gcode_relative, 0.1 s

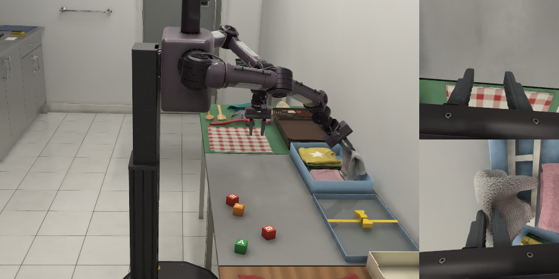R 732 44 951, 69 0 -73, -73 0 -69, 8. L 371 251 943, 0 0 -100, -100 0 0, 40. Base. Camera 14 -1778 1705, 7 93 -37, 100 -6 4

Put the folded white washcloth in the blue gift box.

T1 G91 G1 X-8.1 Y-0.2 Z-4.6 A0.3 B0.6 C0.0 S4.7
